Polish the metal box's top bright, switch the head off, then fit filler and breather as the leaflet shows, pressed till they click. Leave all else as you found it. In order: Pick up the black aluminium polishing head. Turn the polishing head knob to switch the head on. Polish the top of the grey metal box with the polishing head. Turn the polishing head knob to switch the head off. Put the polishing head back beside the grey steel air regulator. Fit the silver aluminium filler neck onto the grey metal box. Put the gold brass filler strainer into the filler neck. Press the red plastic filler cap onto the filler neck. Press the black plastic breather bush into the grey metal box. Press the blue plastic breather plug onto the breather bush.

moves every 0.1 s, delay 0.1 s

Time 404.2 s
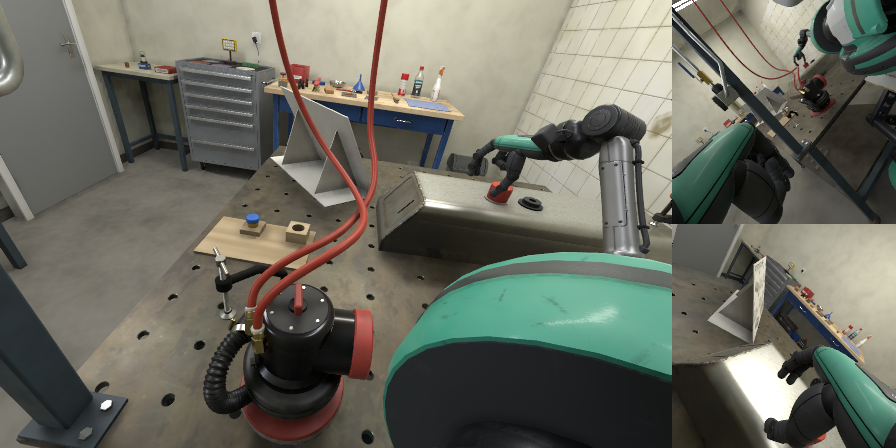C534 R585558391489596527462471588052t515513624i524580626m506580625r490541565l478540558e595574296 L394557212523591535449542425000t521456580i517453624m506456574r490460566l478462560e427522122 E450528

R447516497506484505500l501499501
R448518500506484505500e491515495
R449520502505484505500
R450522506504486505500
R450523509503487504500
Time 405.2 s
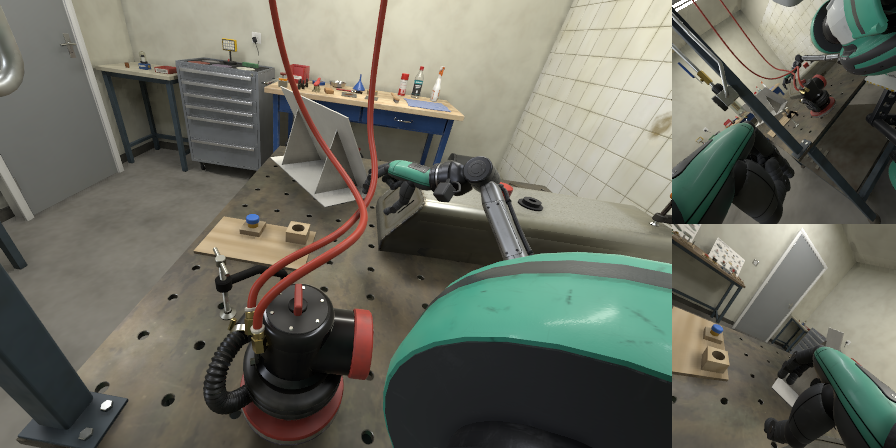C534 R534577396463588529432453556052t515513624i524580626m506580625r490540566l479539560e584585299 L394557212523591535449542425000t521456580i517453624m506456574r490460566l478462560e427522122 E450528

R449517514501493500500
R448515513500495500500
R447513511499495499500
R446510509499495498500e484486527
R445508507498496496500
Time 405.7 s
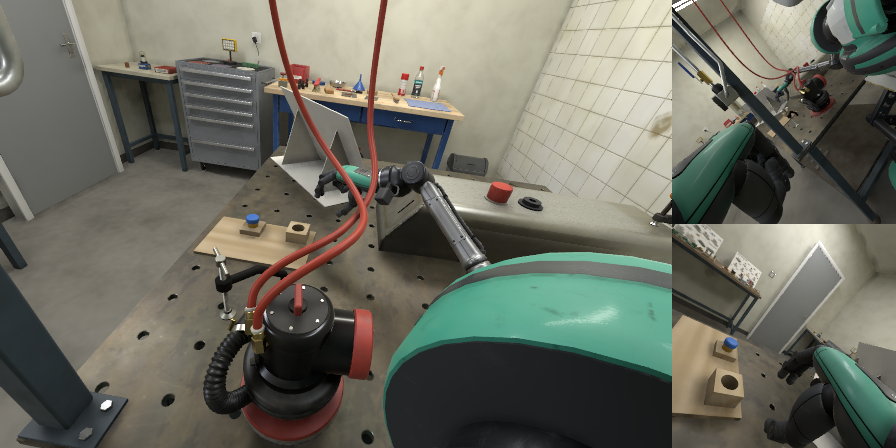C534 R504587403459588524425453546052t515513624i524580626m506580625r490540566l479539560e576582311 L394557212523591535449542425000t521456580i517453624m506456574r490460566l478462560e427522122 E450528

R444506504497496494500
R444504501496496492500
R445502497494496489500
R448500493493496486500
R454497489493496484500
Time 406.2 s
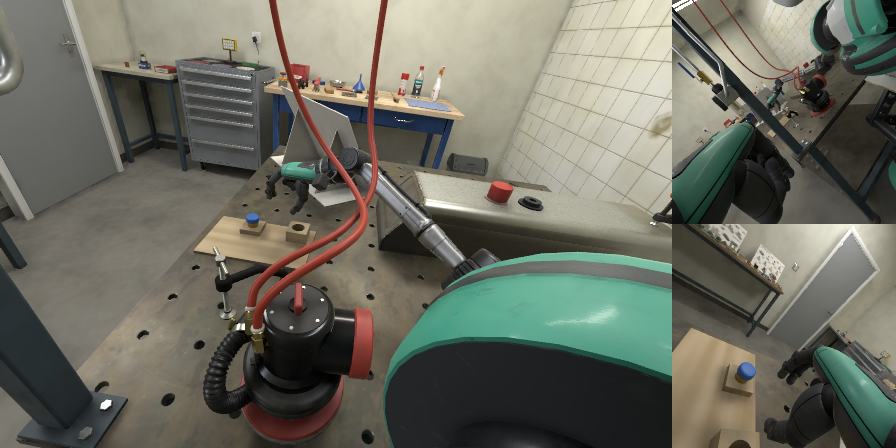C534 R475590404470594513415467542052t515513624i524580626m506580625r490540566l479539560e562573326 L394557212523591535449542425000t521456580i517453624m506456574r490460566l478462560e427522122 E450528

R462496487494496485500
R478496492497497490500
R492498497
hold
hold
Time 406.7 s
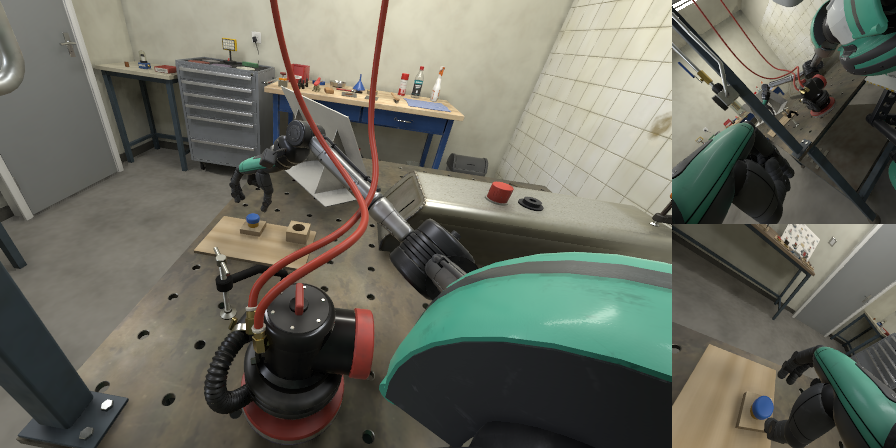C534 R460589400490599504408489538052t515513624i524580626m506580625r490540566l479539560e544568333 L394557212523591535449542425000t521456580i517453624m506456574r490460566l478462560e427522122 E450528

R500507500498500495500
R499515500496500491500
R498518500497500492500
R500517500
R501515500
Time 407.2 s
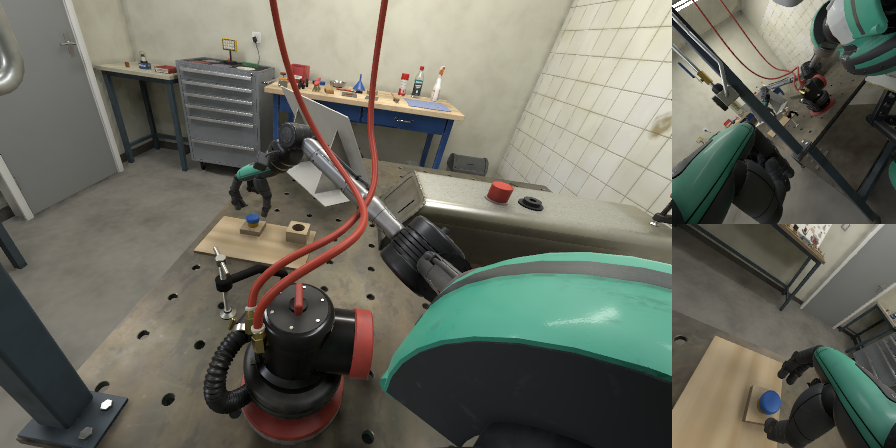C534 R460594399498600500408498539052t515513624i524580626m506580625r490540566l479539560e540567334 L394557212523591535449542425000t521456580i517453624m506456574r490460566l478462560e427522122 E450528

R501512500
R500507500
hold
hold
hold
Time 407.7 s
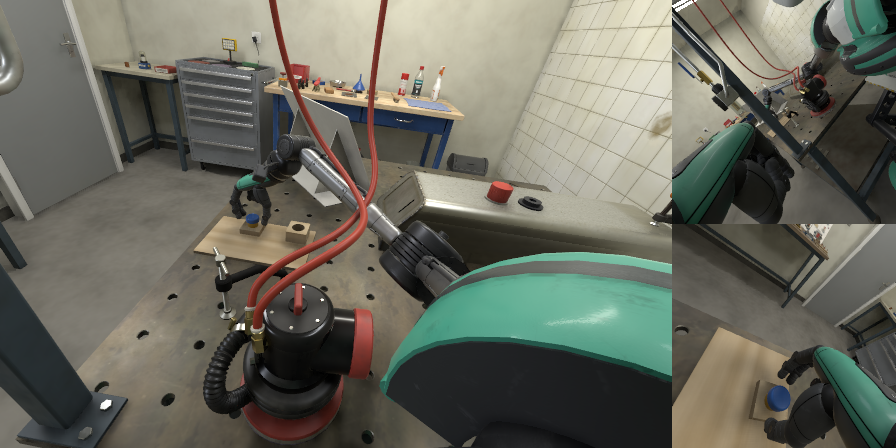C534 R460599399499600500408499539052t515513624i524580626m506580625r490540566l479539560e540569333 L394557212523591535449542425000t521456580i517453624m506456574r490460566l478462560e427522122 E450528

Rt500503500i500497500m500497500
Rt500505500i500495500m500495500
Ri500495500
Rt500504500i500495500m500495500
Rt500504500i500495500m500495500
Rt500504500i500494500m500495500
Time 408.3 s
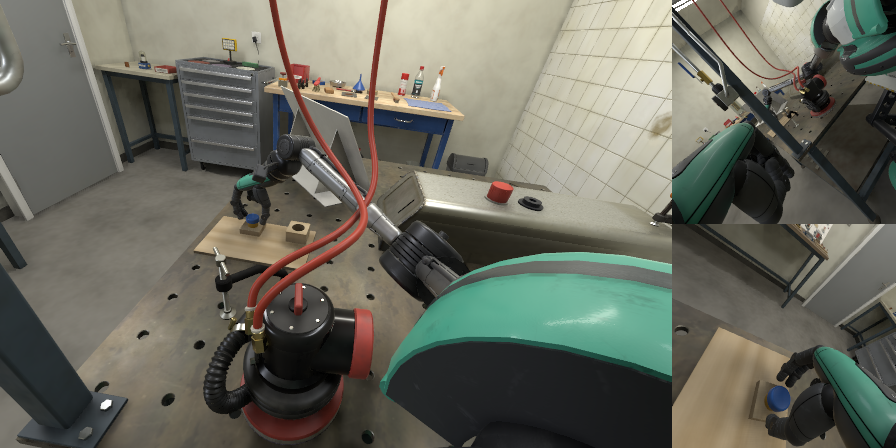C534 R460599399499600500408499539042t515518624i524575626m506575625r490540566l479539560e540569333 L394557212523591535449542425000t521456580i517453624m506456574r490460566l478462560e427522122 E450528

Rt500504500i500494500m500495500
Rt500504500i500494500m500495500
Rt500504500i500494500m500495500
Rt500504500i500494500m500495500
Rt500499500i500499500m500495500
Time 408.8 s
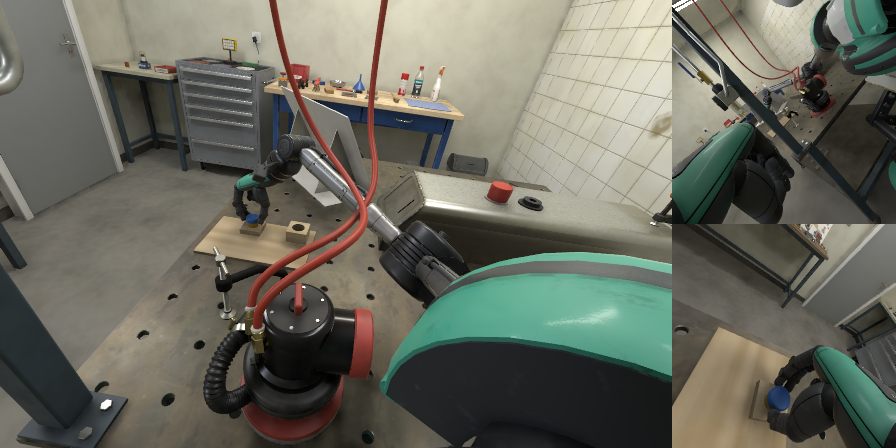C534 R460599399499600500408499539027t515524624i524566626m506566625r490540566l479539560e540569333 L394557212523591535449542425000t521456580i517453624m506456574r490460566l478462560e427522122 E450528

Rt500501500i500498499m500499500
Rt501510498i499495498m500498499r500500499l500500499
Rt501517496i499491498m500495498r500500497l500500497
Ri499492498l501500497
Ri499491498m499493498r500500497
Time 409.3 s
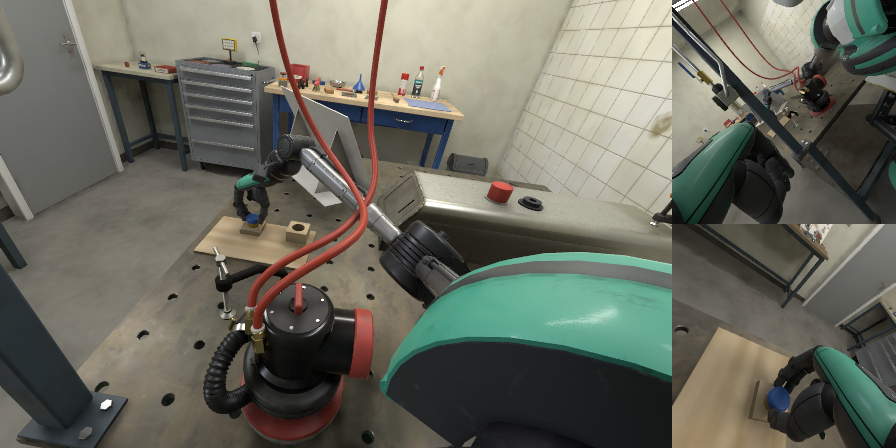C534 R460599399499600500408499539024t515525624i524564625m507564625r490540564l479539559e540569333 L394557212523591535449542425000t521456580i517453624m506456574r490460566l478462560e427522122 E450528

Rt502515496m499493497r500500497l501501497
Rt502516496i498491497
Ri498491497r500500497l500500498
R500497500t502520495i498489497m500492497r500500497l500500498
R501487500t504528491i497485495m500488495l500500498
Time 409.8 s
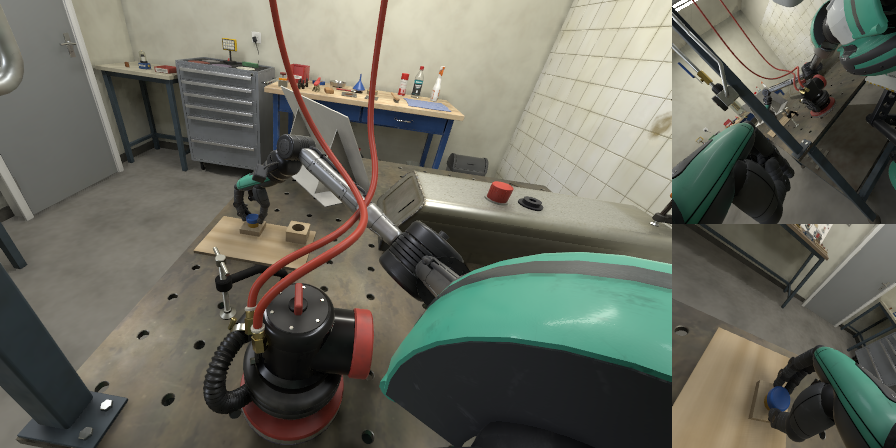C534 R460599399499600500408499539023t515525624i524563626m506563625r490540560l479540554e540569333 L394557212523591535449542425000t521456580i517453624m506456574r490460566l478462560e427522122 E450528

R505475500t504530489i497484494m500487494r499501498l500501498
R518472501502497506500t504531489i497482494m499486494
R531475501504494512500t504532488l500501499
R542482501505493515500t504534487i497481493m499484493r500501499l500501499
R545487500505493517500t504535486i497480492
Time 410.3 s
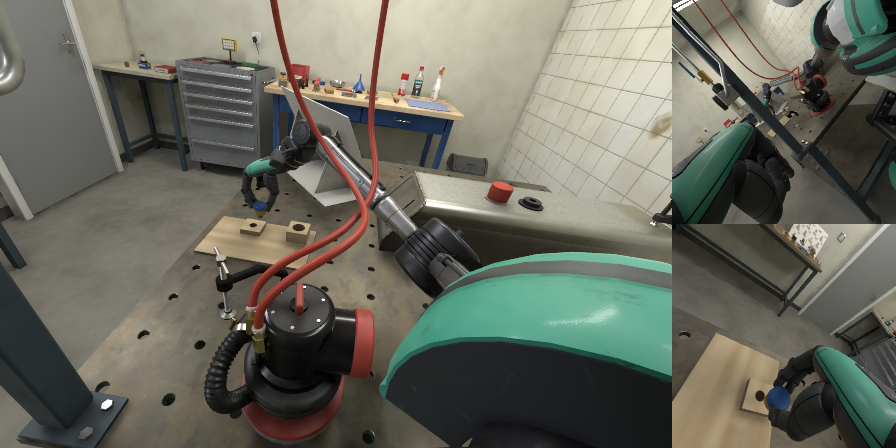C534 R466589400491600503407490535022t515526624i524563626m505563625r490541557l479541552e548567333 L394557212523591535449542425000t521456580i517453624m506456574r490460566l478462560e427522122 E450528

R548491499505494518500r500501499l500501499
R550492497505495518500r500502499e541514475
R553493495504498516500e532522471
R554496492503502514500e525527467
R554497489503505512500e522528464
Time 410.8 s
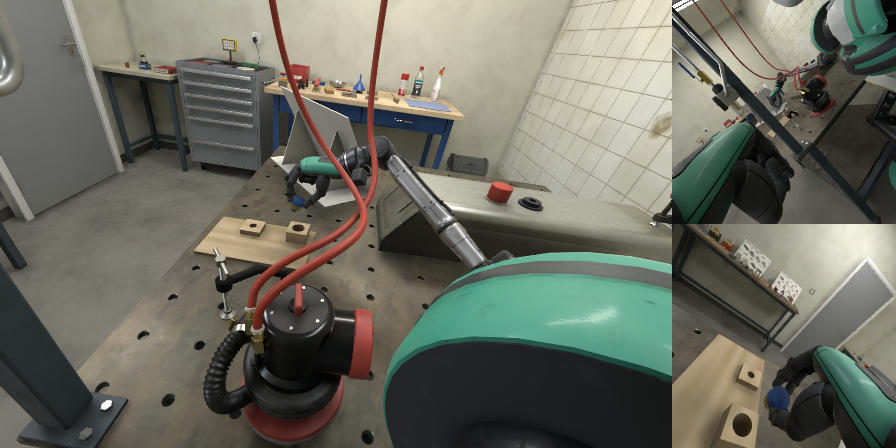C534 R488584399463592510411462524021t515526624i526562626m505562625r490543556l478542551e571574321 L394557212523591535449542425000t521456580i517453624m506456574r490460566l478462560e427522122 E450528

R555496487502508509500
R554495485501511505500
R552493484500514502500
R551491484499515500500
R551489485498515498500
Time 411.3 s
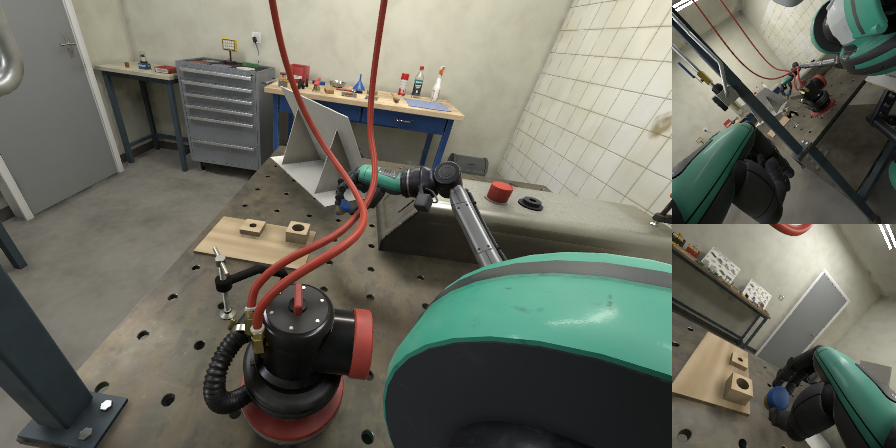C534 R515580393450584522423446533021t514526624i526562626m505562625r490543556l478542551e581586301 L394557212523591535449542425000t521456580i517453624m506456574r490460566l478462560e427522122 E450528

R550487486497515496500
R549485487496515495500
R549483488495515494500t506535485i495480492
R549481489494515493500
R549481491493515493500
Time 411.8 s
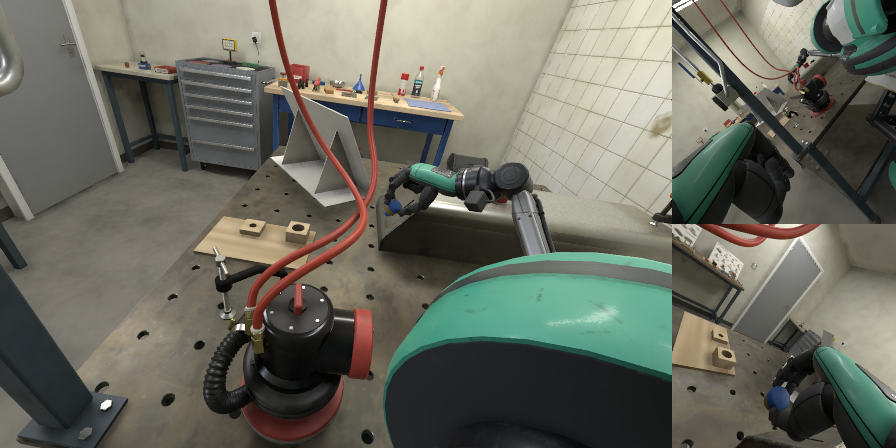C534 R544573385464588531433452558021t515526624i525562626m505562625r490543556l478542551e588587289 L394557212523591535449542425000t521456580i517453624m506456574r490460566l478462560e427522122 E450528

R549480494493515493500e516483497
R549480496492515494500e516480500
R549481497492515494500
R550482499491516494500
R551483501491516495500
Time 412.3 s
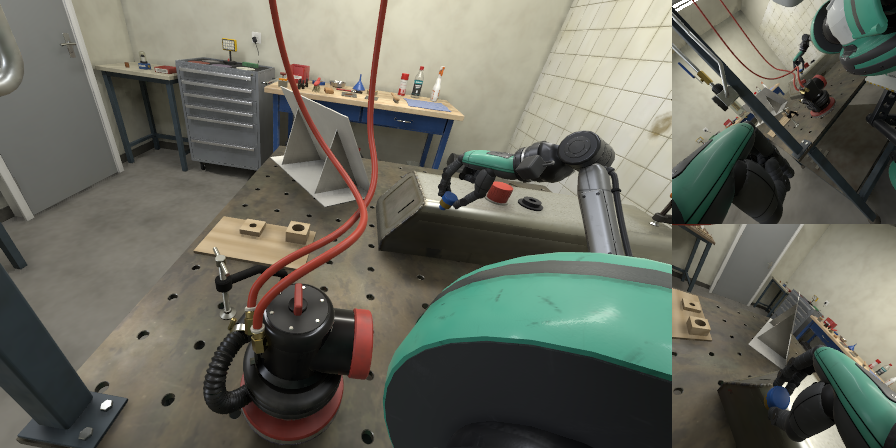C534 R570563381482595527447468579021t516526624i524563626m505562625r490543556l478542551e595579288 L394557212523591535449542425000t521456580i517453624m506456574r490460566l478462560e427522122 E450528

R551484503491517496500
R551486506492517496500
R551488509492517496500
R552490513493517497500t504535486
R551492517493518498500
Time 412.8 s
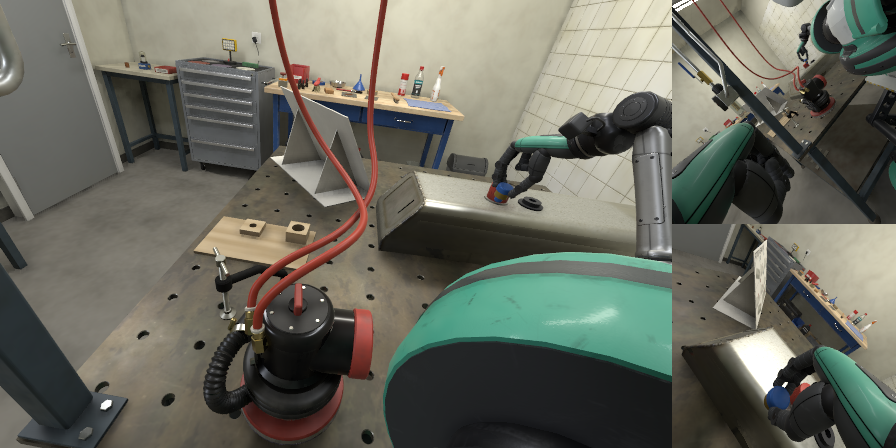C534 R598555383495599515472484595021t516526624i524563626m505562625r490543556l478542551e600567293 L394557212523591535449542425000t521456580i517453624m506456574r490460566l478462560e427522122 E450528

R550495521493517498500e501470519
R547498527494516498500e497469522
R544501531494515498500e492465528
R535504533495512499500
R525506532496509499500
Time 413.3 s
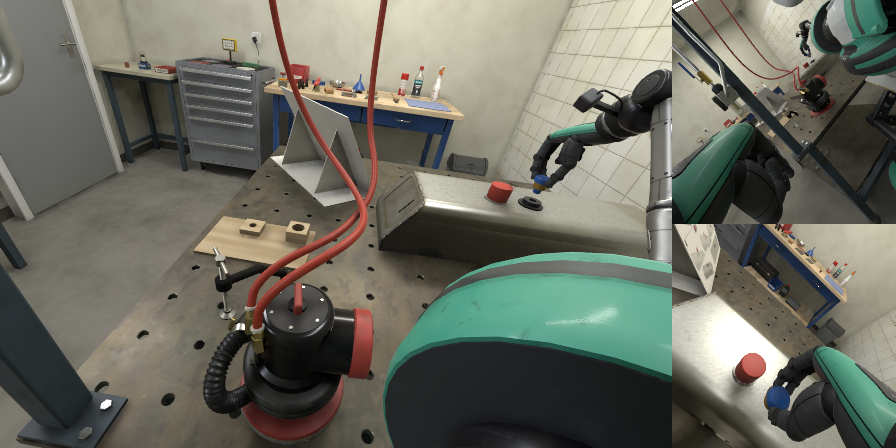C534 R623553394499600503500497600021t515526624i524563626m505562625r490543556l478542551e598551305 L394557212523591535449542425000t521456580i517453624m506456574r490460566l478462560e427522122 E450528

R514505520
hold
R502500500
hold
R501501500
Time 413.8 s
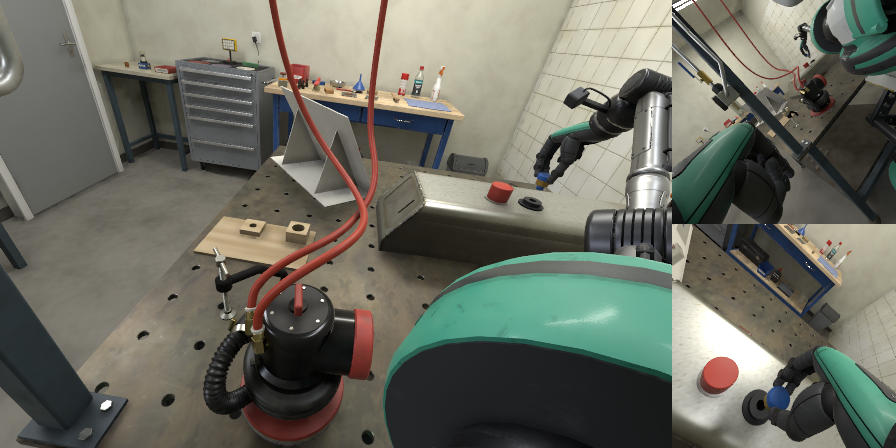C534 R630554403499600499507501600021t515526624i524563626m505562625r490543556l478542551e593542314 L394557212523591535449542425000t521456580i517453624m506456574r490460566l478462560e427522122 E450528

R501509501
R501518501
R501519500t503535486i496478492
R501514500
R501510500
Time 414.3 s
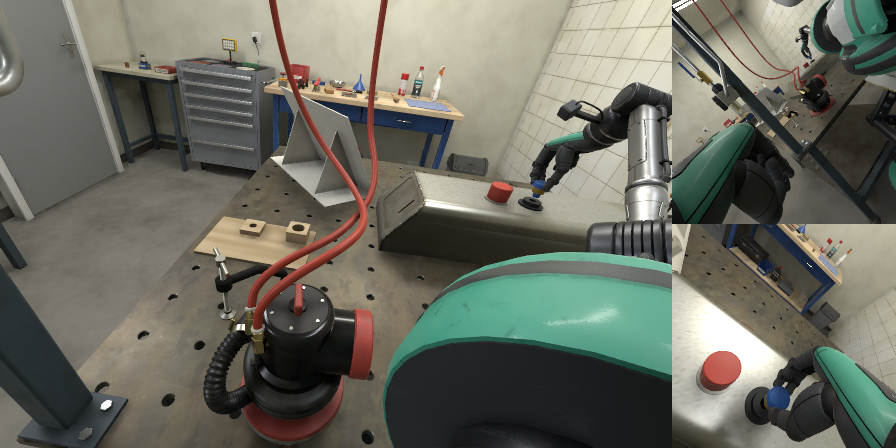C534 R630560403500600499508501600021t515526624i524563626m505562625r490543556l478542551e595545312 L394557212523591535449542425000t521456580i517453624m506456574r490460566l478462560e427522122 E450528

R500508500501500501500
hold
hold
hold
hold
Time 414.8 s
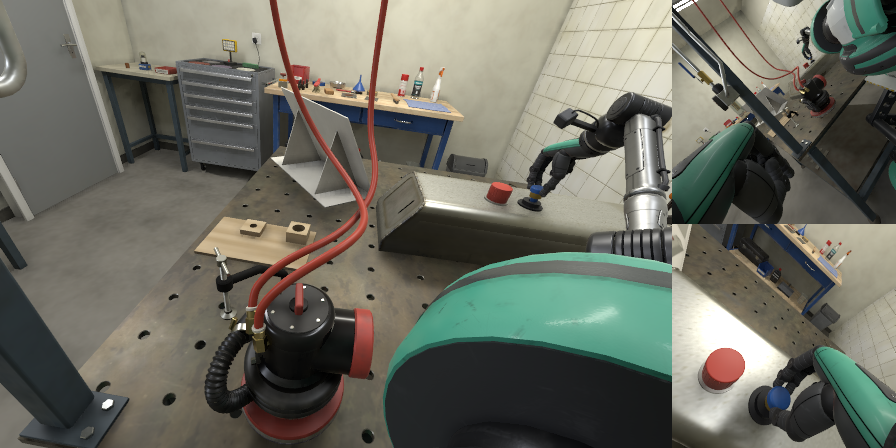C533 R630562404499600501507499600021t514526624i525563626m505563625r490543556l478542551e595547311 L394557212523591535449542425000t521456580i517453624m506456574r490460566l478462560e427522122 E450528

R502500500500501502500
R503496500500501504500
R502495500502500506500
R501495500503500506500t505535486i496478490
R501497499502500504500
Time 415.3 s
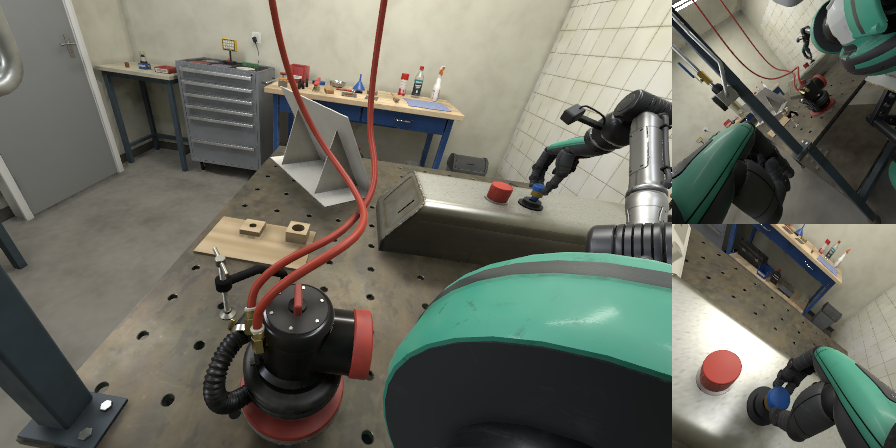C534 R630561403494600502508499600021t514526624i525563626m505563625r490543556l478542551e594546312 L394557212523591535449542425000t521456580i517453624m506456574r490460566l478462560e427522122 E450528

hold
R500500500
hold
hold
R499500500499500498500
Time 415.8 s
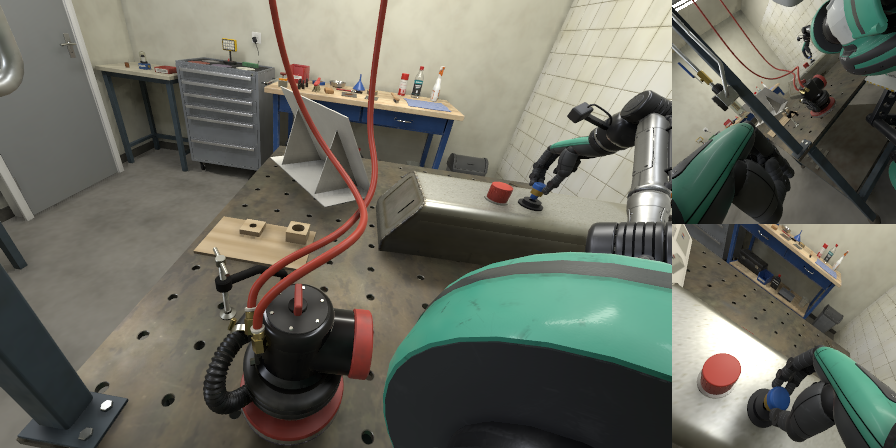C534 R630561403491600503508497600021t513526624i526561626m505562625r490543556l478542551e594545312 L394557212523591535449542425000t521456580i517453624m506456574r490460566l478462560e427522122 E450528

R498500500498500496500
R498501501498500494500t507535486i494478491
R498501501498500494500
R498500500
Rt507536485i493477489m501487494
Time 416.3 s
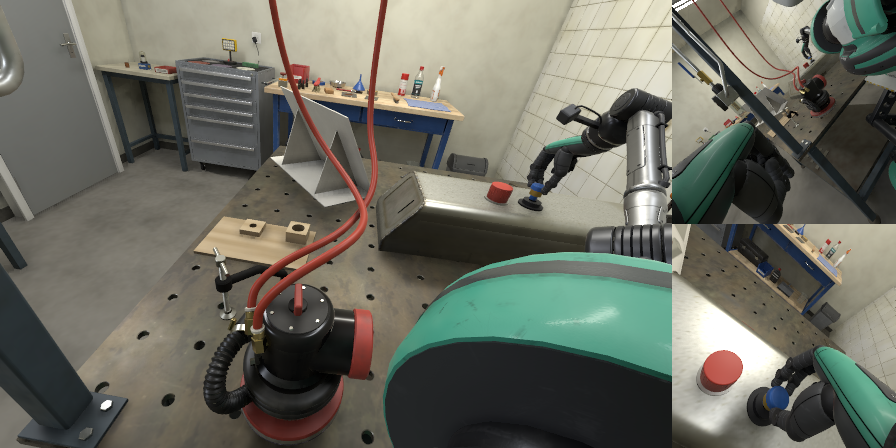C534 R630561403499600500508500600020t514526624i527561626m505561624r490543556l478542551e595546312 L394557212523591535449542425000t521456580i517453624m506456574r490460566l478462560e427522122 E450528

hold
Ri490476488
Rt509533487i488479490m498488495
R502499500t511530489i490481492m498490496
R503499500t510528490i496482493
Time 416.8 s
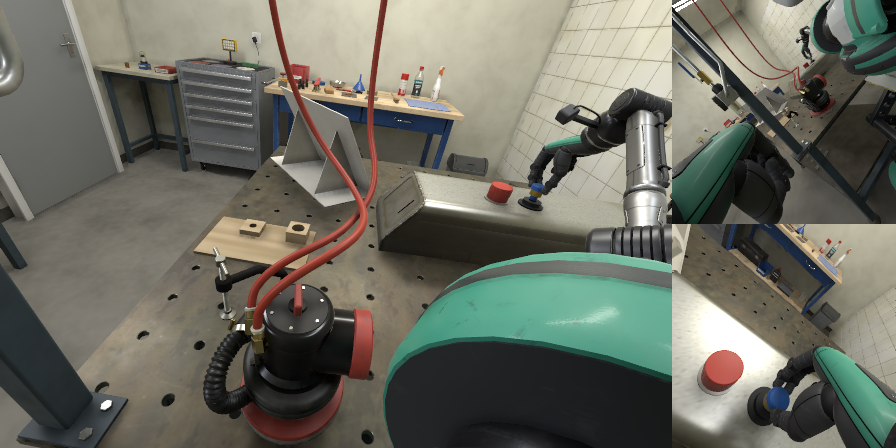C534 R630561403499600500508500600022t514525624i522562626m506561624r490543556l478542551e595546311 L394557212523591535449542425000t521456580i517453624m506456574r490460566l478462560e427522122 E450528

R502499500t506527491i499484494m501494498
Rt502520495i498487496m501498500
Rt500518495
hold
Rt500517495
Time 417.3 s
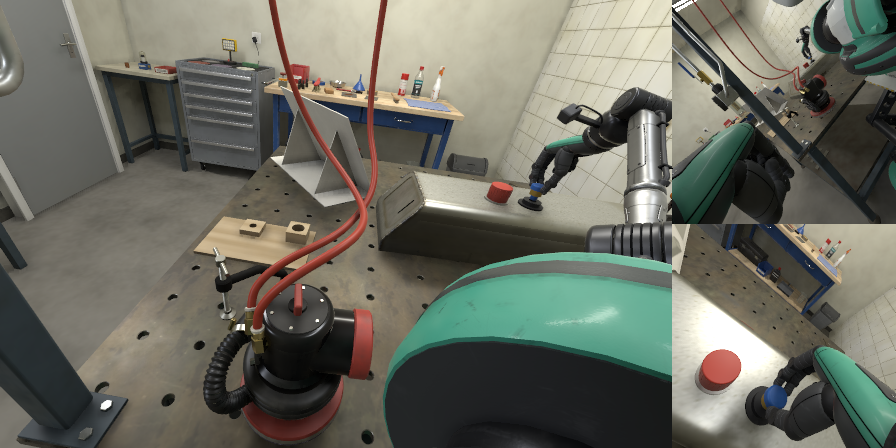C534 R630561403499600500508500600022t518526624i524565626m507561625r490543556l478542551e594545312 L394557212523591535449542425000t521456580i517453624m506456574r490460566l478462560e427522122 E450528

Rt500516496m500497498
hold
R500500499502500500500
R501500499503500500500i497487496
R502499499504500500500
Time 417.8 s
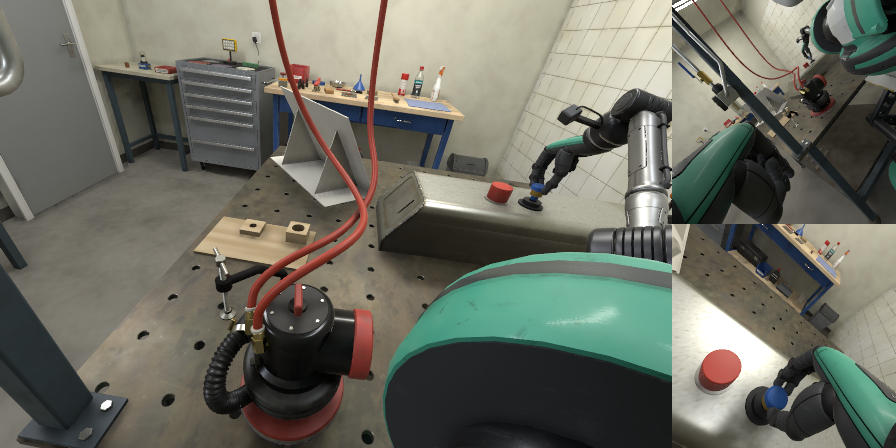C534 R630561403499600502508498600023t517525625i524564626m507562625r490543556l478542551e595546311 L394557212523591535449542425000t521456580i517453624m506456574r490460566l478462560e427522122 E450528

R501499499504500501500
R500500499
hold
hold
Rt500516496i498487496m500498499
R500500501
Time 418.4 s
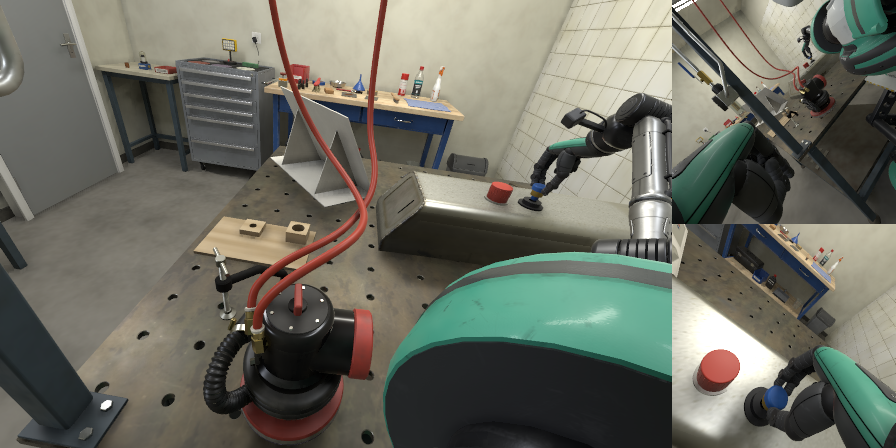C534 R631561403498600506508494600023t517525625i524564626m506562625r490543556l478542551e596549309 L394557212523591535449542425000t521456580i517453624m506456574r490460566l478462560e427522122 E450528

hold
hold
hold
R500500500
R500502500
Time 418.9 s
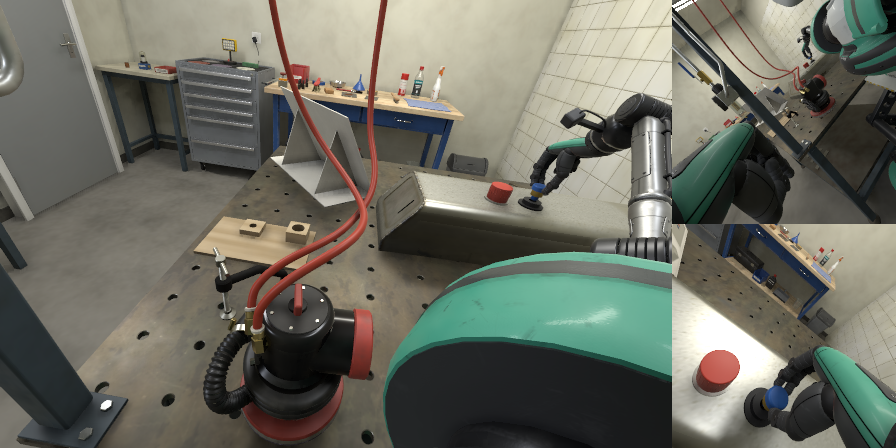C534 R631561403498600506508494600023t515526624i524564626m506562625r490543556l478542551e596549309 L394557212523591535449542425000t521456580i517453624m506456574r490460566l478462560e427522122 E450528

R500503500
R500503500
R500503500
R500504499
R500504500
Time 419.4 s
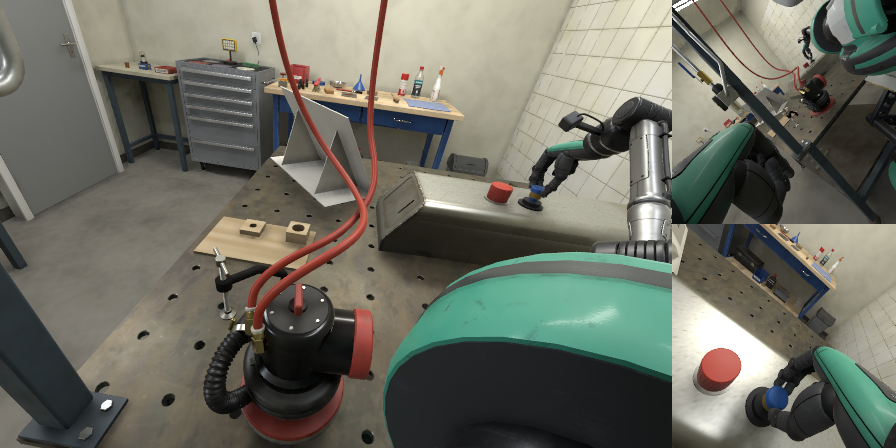C534 R631563403498600506508494600023t515526624i524564626m506562625r490543556l478542551e596549309 L394557212523591535449542425000t521456580i517453624m506456574r490460566l478462560e427522122 E450528

R500503500
R500503500
R500503500
R500503500
R500503500
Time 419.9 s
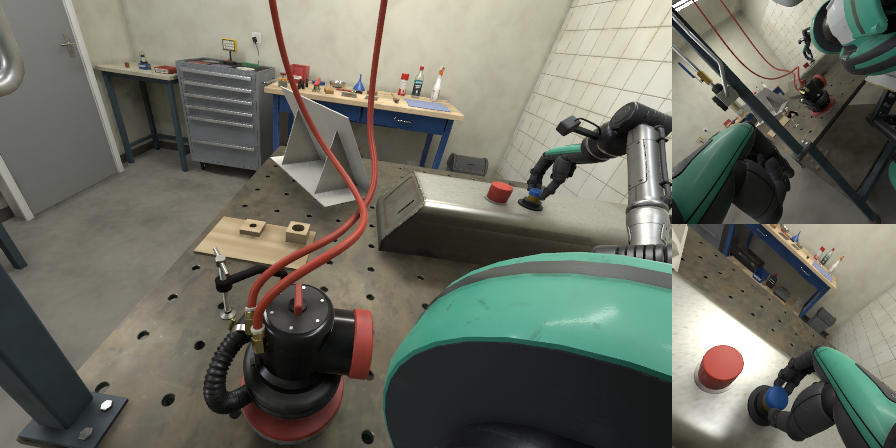C534 R630565403498600506508494600023t515526624i524564626m506562625r490543556l478542551e596550308 L394557212523591535449542425000t521456580i517453624m506456574r490460566l478462560e427522122 E450528

Rt502516496m500496499
R501503500t503518495i498485495m500495498
R501503500500500500500t503520494m500494498
Rt503521494i497484494
hold
R501504500t504530489i496480492m500490496
R501507500t505533488i497479492m500489495
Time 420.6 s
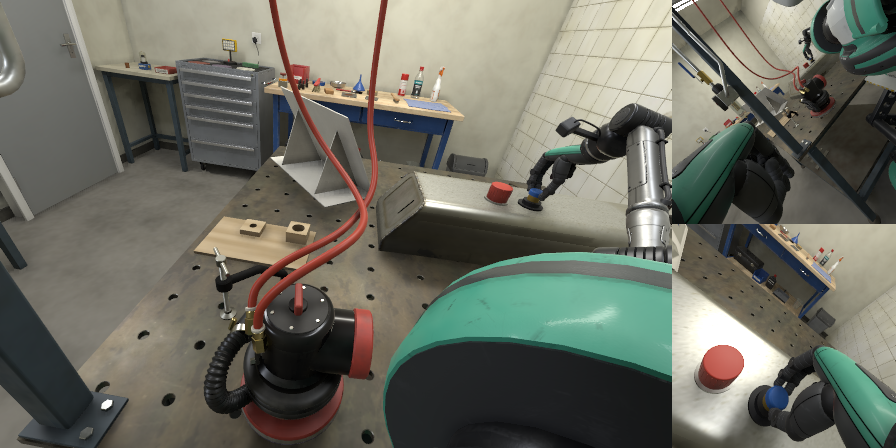C533 R631565403498600507508493599022t515526624i524564626m506562625r490543556l478542551e597551308 L394557212523591535449542425000t521456580i517453624m506456574r490460566l478462560e427522122 E450528

R502509500
R503512500i496478492
R503515501i495478491
R504517501t504533487i497481493m499487494
R504517501
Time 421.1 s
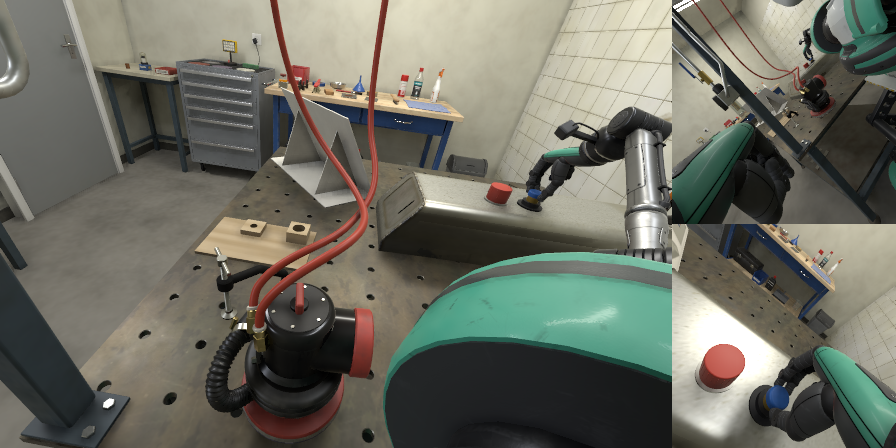C533 R631565404498600508508492599022t514526624i523564626m506562624r490543556l478542551e597552309 L394558213523591535449542425000t521456580i517453624m506456574r490460566l478462560e427522123 E450528

R505518501
R505519502
R505520502
R505521501
hold
R505521502
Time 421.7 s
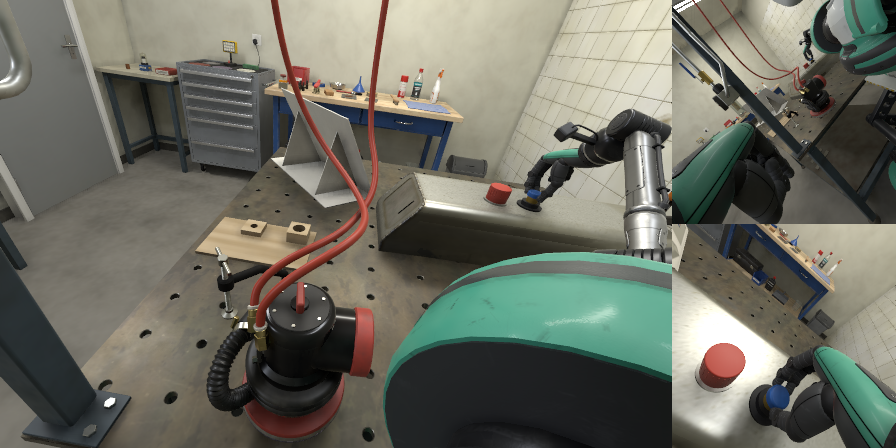C533 R631566405498600508507492599021t514527624i526563626m506562624r490543556l478542551e597552309 L394558213524591535450542425000t521456580i517453624m506456574r490460566l478462560e428522123 E450528

R505522502
hold
hold
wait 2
R502503503t502517496i497491498m500493498
R502502501t501500500i500500501m500499500
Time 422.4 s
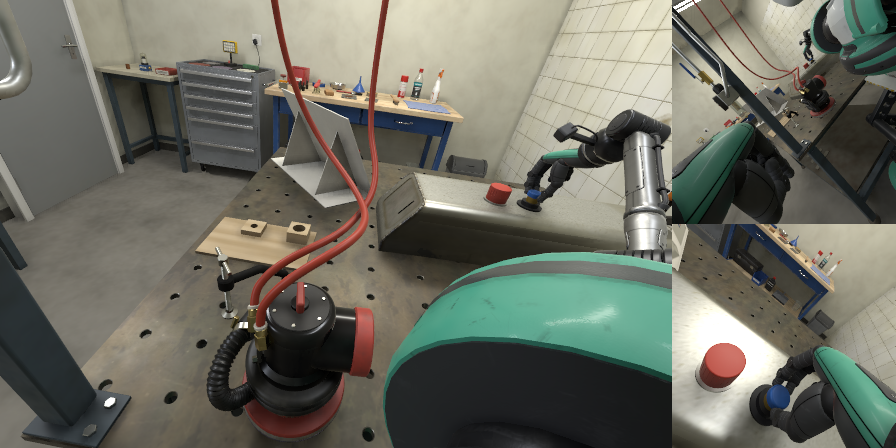C533 R631566405498600508508492599021t513527623i526563626m506562624r490543556l478542551e597552309 L394558213524591535450542425000t521456580i517453624m506456574r490460566l478462560e428522123 E450528

R501502501t500499500i500501500m500500499
R501500499t500500499m500502500
R500493500500500499500t500500499i500502499m500503500
R500485500500500498500t500499499i500502499m500503500
R499477498501500498500t500493500i499510499m500509500r500498504l500499503
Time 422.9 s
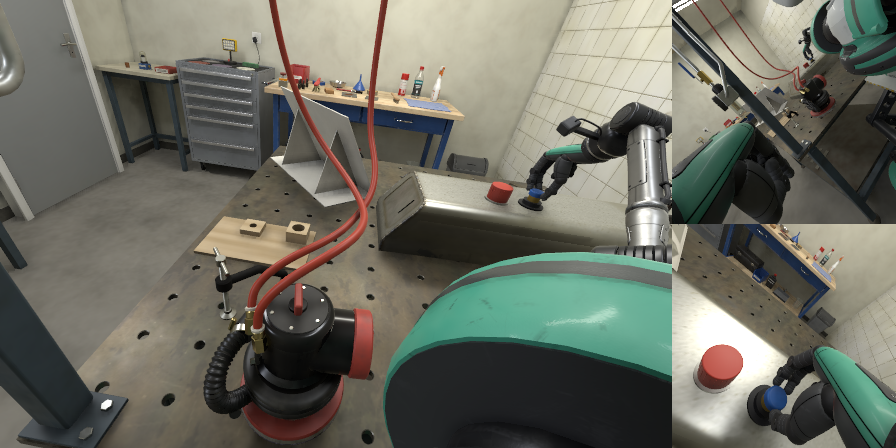C534 R631564403499600506508494599026t513524623i526566626m506564624r490543556l478542551e596551308 L394557212523591535449542425000t521456580i517453624m506456574r490460566l478462560e427522122 E450528

R497471494502499499500t501488501i499514500m500514501r500499503
R493467484507498499500t501485501i498517500m500518501r500498507l501498506
R490467474511497499500t501484501i498517500m500519501r500499504l500499503
R489472466514497499500r500500504l500500503e511530471
R487477464515496500500t501494500r500500502l500500502e508532469
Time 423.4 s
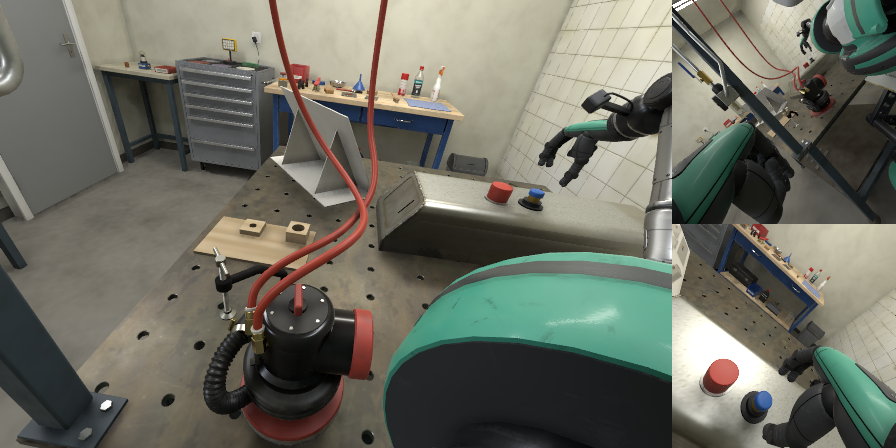C534 R628548396501598519505481598068t514505624i524588625m506588625r490541562l478540556e598553305 L394557212523591535449542425000t521456580i517453624m506456574r490460566l478462560e427522122 E450528

R486483463515495501500r500500502e504533470
R487486466514496501500r500500502
R492493478509497501500r500499502l501500501
R497498492
hold
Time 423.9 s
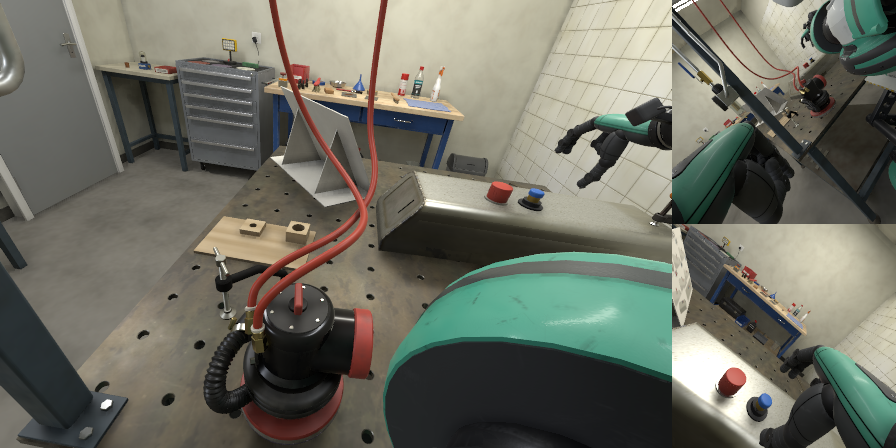C534 R622540381500591541499459591075t515502624i524591625m506591625r490540566l479540559e600568292 L394557212523591535449542425000t521456580i517453624m506456574r490460566l478462560e427522122 E450528

Rl500499501
R500500500500500500500
hold
Lt500500502i500496501m500500501
Lt500501515i498482504m500499512r500501505l500500501
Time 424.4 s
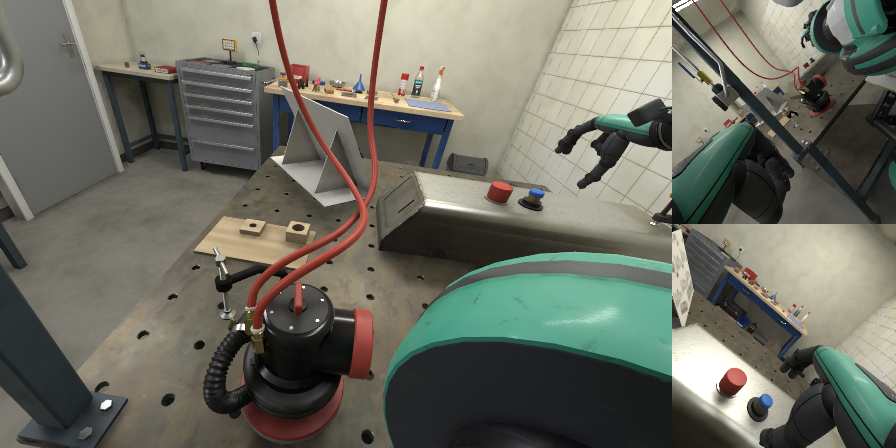C534 R622540381500591540499460591075t515502624i524591625m506591625r490540566l479539560e600569292 L394557212523591535449542425000t521456580i517453624m506456574r490460566l478462560e427522122 E450528

Lt497517537i498463504m499490532r500499524l501502514
Lt495545541i501450500m498461546r498473549l499490538
Lt495551525i503462497m498441535r498446549l494459545
Lt498537505i503481497m499450516r498438526l492437526
Lt499517497i503489497m500475502r500466506l496447503
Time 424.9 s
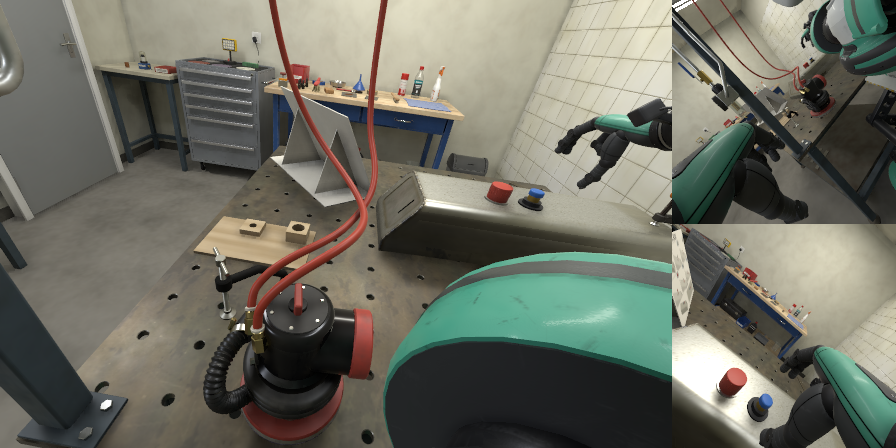C534 R622540381500591540499460591075t515502624i524591625m506591625r490540566l479539560e600569292 L394557212523591535449542425081t515502625i518403627m504409625r488422623l475437607e427522122 E450528

Lm500492499r500484498l500476495
Li502494498m500497500r500492499l501493497
Ll500496498
hold
hold
